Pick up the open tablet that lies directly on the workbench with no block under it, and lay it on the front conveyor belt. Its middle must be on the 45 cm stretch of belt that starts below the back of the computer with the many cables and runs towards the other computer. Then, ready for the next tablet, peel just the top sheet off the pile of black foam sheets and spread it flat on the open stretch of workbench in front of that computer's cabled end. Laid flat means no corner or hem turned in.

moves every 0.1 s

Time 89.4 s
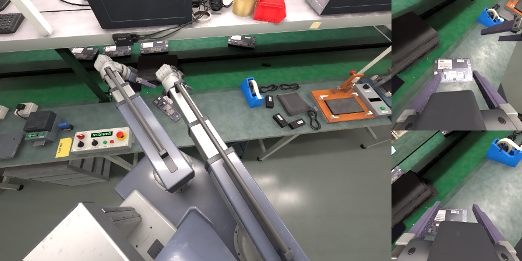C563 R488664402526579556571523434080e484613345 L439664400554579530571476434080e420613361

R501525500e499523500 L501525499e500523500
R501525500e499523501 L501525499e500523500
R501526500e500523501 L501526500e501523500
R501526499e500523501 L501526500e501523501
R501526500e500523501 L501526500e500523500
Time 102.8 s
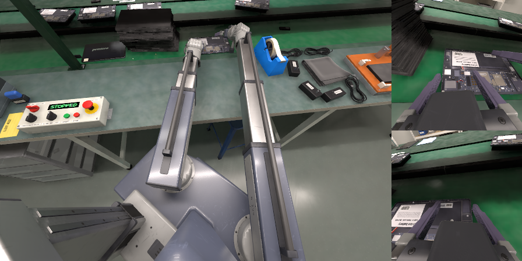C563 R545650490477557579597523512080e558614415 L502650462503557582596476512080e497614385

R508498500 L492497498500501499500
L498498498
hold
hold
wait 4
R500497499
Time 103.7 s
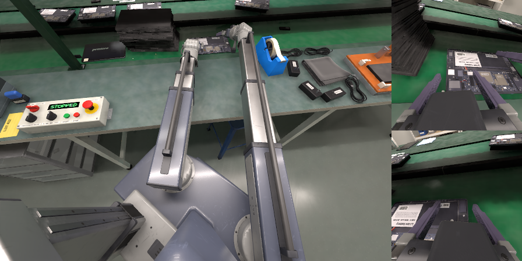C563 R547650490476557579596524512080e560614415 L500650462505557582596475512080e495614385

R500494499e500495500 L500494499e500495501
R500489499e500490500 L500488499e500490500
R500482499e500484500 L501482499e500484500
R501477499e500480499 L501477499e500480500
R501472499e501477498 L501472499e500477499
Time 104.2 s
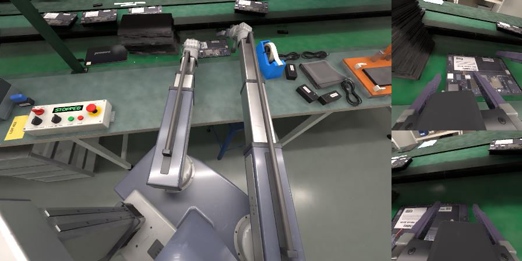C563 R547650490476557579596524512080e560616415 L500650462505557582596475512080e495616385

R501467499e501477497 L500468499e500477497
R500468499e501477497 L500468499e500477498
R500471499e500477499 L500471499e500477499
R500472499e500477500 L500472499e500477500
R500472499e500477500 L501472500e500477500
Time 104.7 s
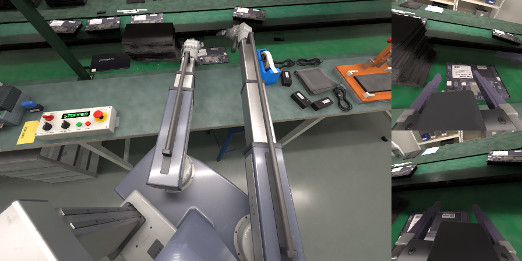C563 R547649490476555580596524512080e560616415 L500649462505555583596475511080e495616384

R500472499e500477500 L501472499e500477500
R501471499e500476500 L501471499e500476500
R501472499e500477500 L500472499e500477500
R501472499e500477500 L500472499e500477500
R500473499e500477500 L500473499e500477500
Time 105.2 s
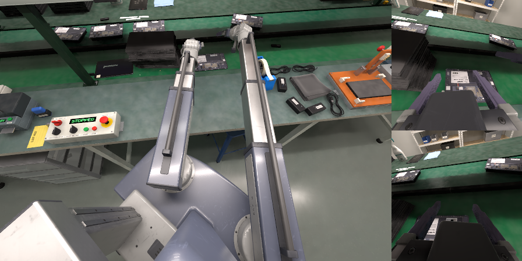C563 R547649490476555580596524512080e561616415 L500649462505555583596475511080e495616384

R500472499e500477500 L501472499e500477500
R500471499e500477500 L501472499e500477500
R501472499e500477500 L501472499e500477500
R501475499e500477501 L500475499e500477501
R501480499e500478503 L500480499e500478502
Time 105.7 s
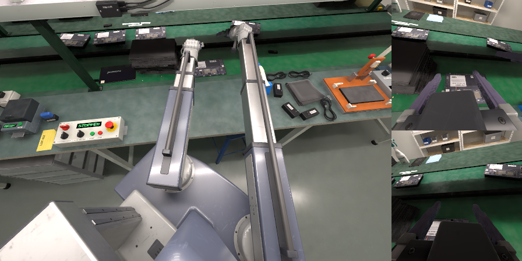C563 R547650490476556579596524512080e560616415 L500650462505556583596475511080e495616385

R500487499e500486502 L500487499e500486502
hold
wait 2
R501498499 L501498499
hold
L501498499500500500470
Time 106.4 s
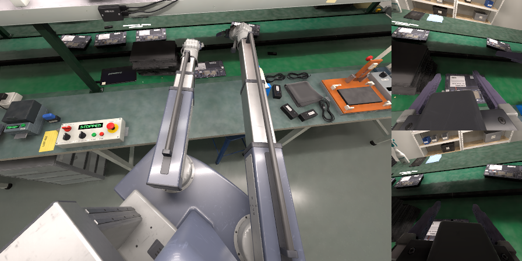C563 R547650490476557579596524512080e560614415 L500650462505557582596476512080e495614385

R503498489500501500500 L499498498500501502500
R507499475500501499500 L497499497500501504500
R511499460500502498500 L494499496500501506500
R514500452500502497500 L491500496499502506500
R515500448500503496500 L488500497499502506500
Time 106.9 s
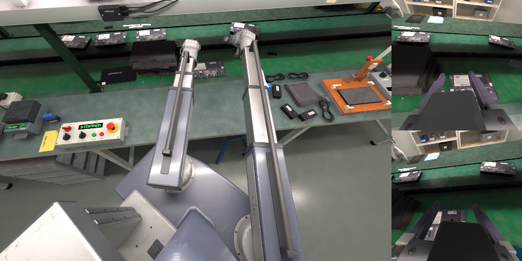C563 R551651474480558579597521509080e562614401 L497651461502558582598483509054e494614384

R516501447499503496500 L486500498499501506500
R517501447499503497500 L485500498499501506500
R519501448499503497500 L483500498499501506500
R520501448499504496500 L480501499499501505500
R521501448499504496500 L477501500499501504500
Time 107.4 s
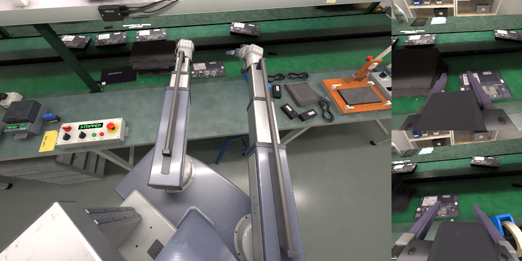C563 R561652447489559580599514503080e565614375 L488652460498559581599493508050e489614385

R521501448499504497500 L476501500499501503500
R522501449499504497500 L474501500498501503500
R523501450499504497500 L472501501498501503500
R525501451499504497500 L469501502498501502500
R525501452499505497500 L468502502498500502500
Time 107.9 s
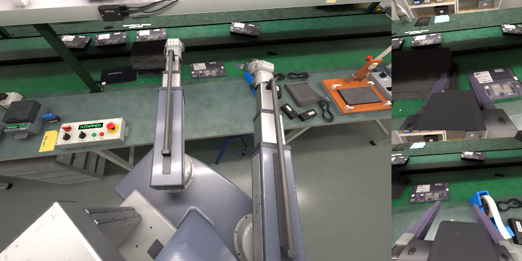C563 R572653422498561579599509496080e569614349 L474653461497561579600498506050e478614387

R527501451499505497500 L466502502498500502500
R527502451498505497500 L463502502498500501500
R529502451498505497500 L460502502498500501500
R530501452498506497500 L458503503497500501500
R531501453499506498500 L457503503
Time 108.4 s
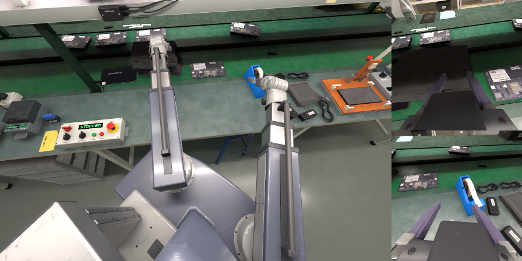C563 R587654397508563578599504486080e575614326 L454655463496564576600500505050e463614390

R531501454498506498500 L456503503497500500500
R532501455498506497500 L454504503497500500500
R528501462498505497500 L460503503497500500500
R521501471499504499500 L469502502
R513500484499503500500 L483501501
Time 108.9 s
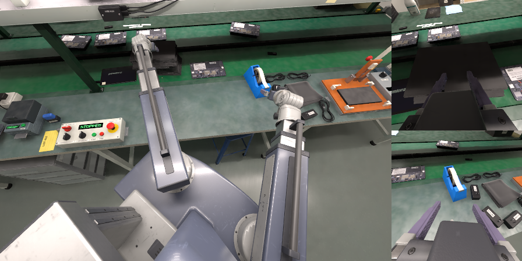C563 R600655378517564575598501478080e581614308 L434657464496568574600500505050e445614394

R506500493
hold
hold
L501499499500500500500
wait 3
R501499500
hold
hold
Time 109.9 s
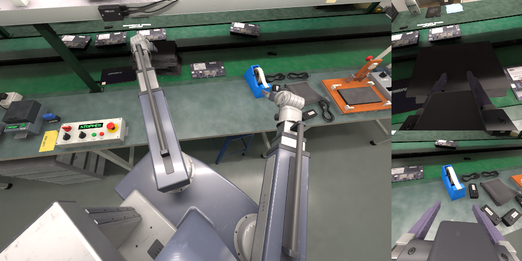C563 R600655378517564575597500477080e581614307 L433657464496568573600500505050e444614395

L500501500498499500500
L500505500496499500500
L500508501494499500500
L500510500492500500500
L500510500492499500500
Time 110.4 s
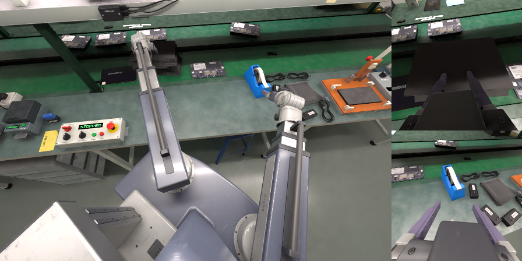C563 R601655378517564575597500477080e581614307 L433661465496573568600500506050e444614398

L500509499492499500500
L501507499494499499500
L501505499495500499500
hold
hold
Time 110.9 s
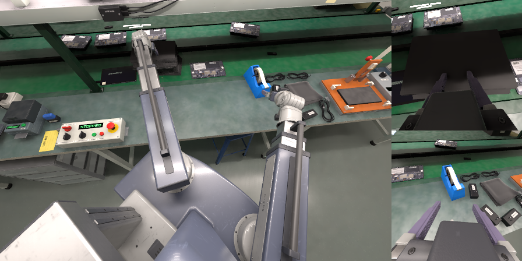C563 R600655378517564575597500477080e581614308 L433664465496579561600500507050e443614403

L500500501499500500490
L500500501499500500490
L500500501500500500490
hold
L500500501500500500490
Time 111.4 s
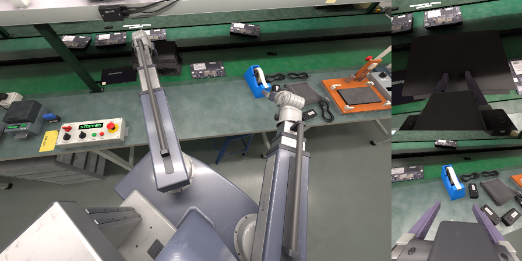C563 R600655378517564575597500477080e581614308 L433664465496579561600500507041e443614403

L500500501500500500490
L500500501500500500490
L501500501500500500490
L501500500500500500490
L500500500500500500490
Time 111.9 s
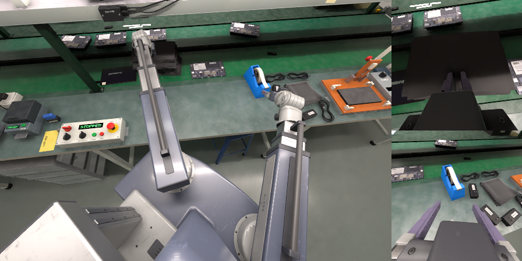C563 R600655378517564575597500477080e581614308 L433664465496579561600500507016e443614403

L500500500500500500492
L500500500500500500493
hold
hold
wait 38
L500493503505500501500
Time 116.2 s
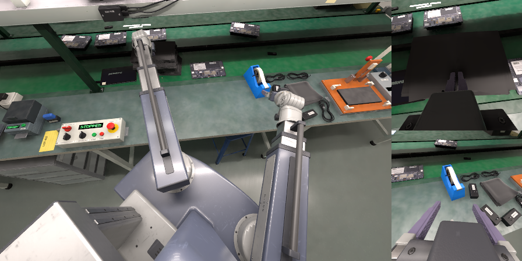C563 R600655378517564575597500477080e581614308 L433664465496579561600500507005e443614403

L500486505510500501500
L500479505514500501495
L501474504516500501500
L503470501518500501500
L506468496518500502500
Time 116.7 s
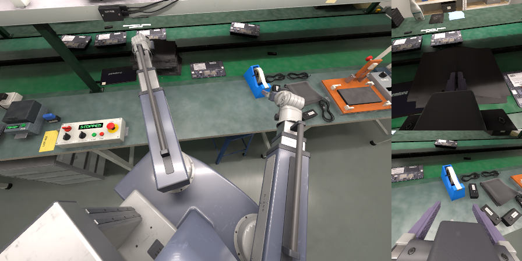C563 R601655378517564575597500477080e581614307 L434653467494561579600500507003e445614395

L510467490518500502500
L516466485518499502500
L525467481517499501500
L534470478515499501500
L540476477512499501500
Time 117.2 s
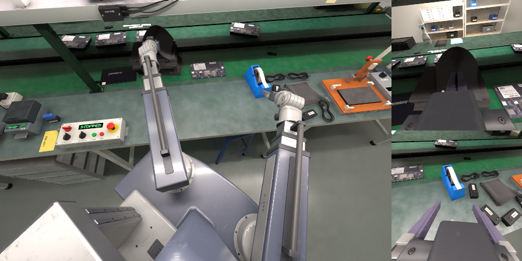C563 R601655378517564575597500477080e581614307 L445638458492537592600500509003e455614378

L544481478509499501500
L546487481506499501500
L548490484504500501500
L549493485503500500500
L549495486502499500500
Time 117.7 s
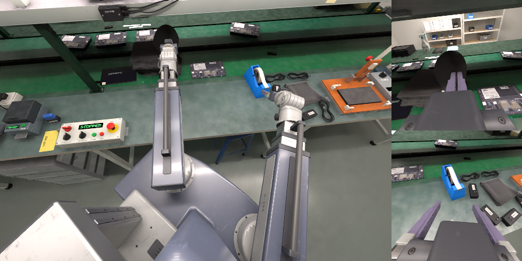C563 R600655378517564575597500477080e581614308 L469633449490529595599500510003e475614365

L549497488
L550499488
L549500488
L550501488499500500500
L549503489498500500500
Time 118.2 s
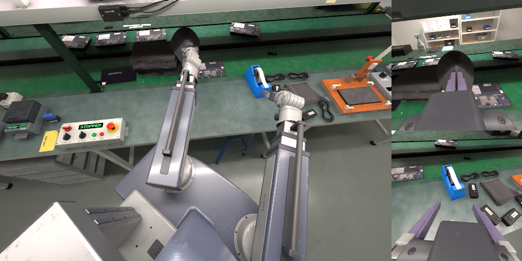C563 R600655378517564575597500477080e581614308 L494633443489529595599500511003e495614360

L548505488498500499500
L548507486497500499500
L548509485496500500500
L548512482494500500500
L546515479493500499500
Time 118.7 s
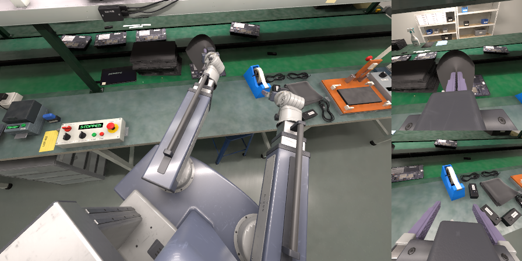C563 R600655378517564575597500477080e581614307 L519638435489537592599500512003e514614355

L541519474490500499500
L535523471488500499500
L528528467485500498500
L522531464484500498500
L515531463483500498500
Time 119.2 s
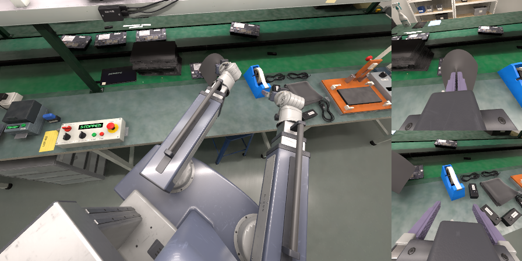C563 R600655378517564575597500477080e581614308 L534650419490557581599500512003e526614348

L510530463482500498500
L507529465482500498500
L506527466482500498500
L505525467482500498500
L504523469483500498500
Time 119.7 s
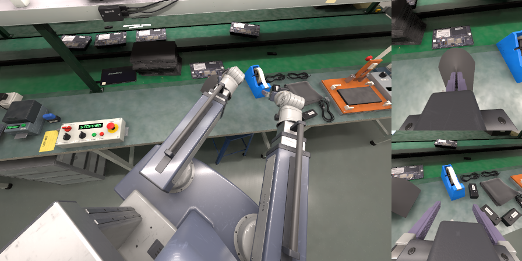C563 R600655378517564575597500477080e581614308 L537664402493580560599500511003e528614343

L503518475486500498500
L502512483490500499500
L501506491
hold
L500500499500499500500
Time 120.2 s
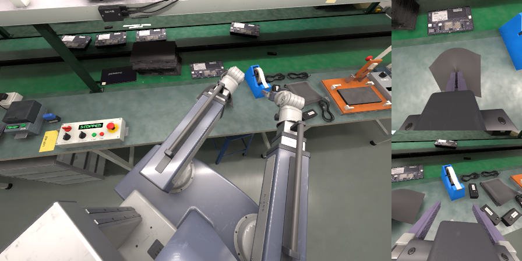C563 R600655378517564575597500477080e581614308 L538669396494586550599500511003e528614343

hold
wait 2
R500500500 L500500500
R500504500e500506500 L500505500e499506500
R500512500e500513500 L500512500e499513500
R500520500e500519500 L500520500e499519501
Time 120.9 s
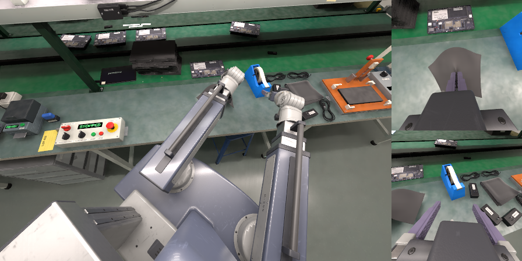C563 R600655378517564575597500477080e581614308 L538669396494586550599500512003e528614343

R500526500e500523502 L500526500e500523502
R500529500e501524503 L500529500e500524504
R500528499e500523502 L500528500e500523503
R500526499e500523501 L500527500e500523501
R500526499e500523501 L500528499e500523501
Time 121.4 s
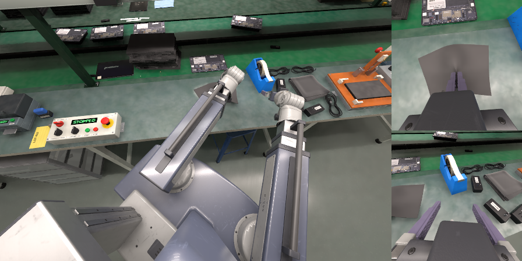C563 R600656378517566574597500477080e581614308 L538669396494587549599500512003e528614344

R500526500e500523501 L500527499e500523501
R500525500e500523501 L500527500e499523500
R500522500e500523499 L500524500e500523499
R500517500e499521497 L500518500e500521497
R501509500e500512498 L500510500e500512497
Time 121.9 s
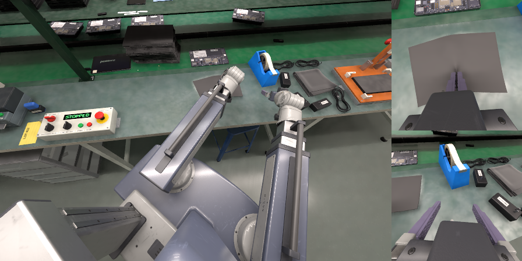C563 R600655378517564574597500477080e581614308 L538669396494587550599500512003e528614344

L500502500
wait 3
L500499500500500500540
L500499500500500500540
L500499500500500500540
L500499500500500500540
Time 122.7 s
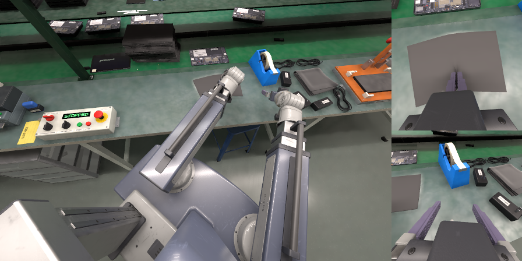C563 R600655378517564575597500477080e581614308 L538669396494586550599500512003e528614343

L500499500500500500540
L500499500500500500540
L500499499500500500540
L500499499500500500540
L500499500500500500540
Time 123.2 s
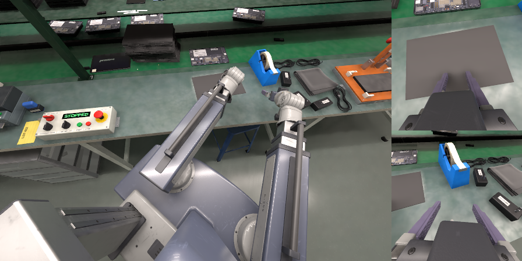C563 R600655378517564575597500477080e581614308 L538669395494586550599500512048e528614343

L500499500500500500532
hold
hold
hold
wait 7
R500498500 L500498500
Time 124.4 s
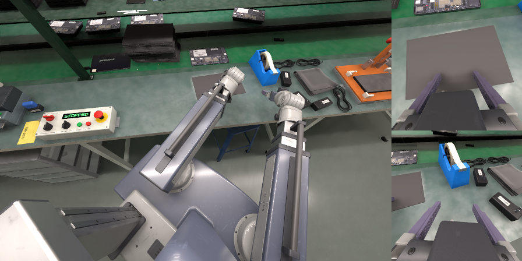C563 R600655378517564575597500477080e581614308 L538669396494586550599500512080e528614343

R500493500e500494500 L500494500e500494501
R500486500e500487500 L500486500e500487501
R500478499e499480499 L500478500e500480500
R500472499e499477497 L500472500e500477498
R500469500e499476497 L500469500e500476497
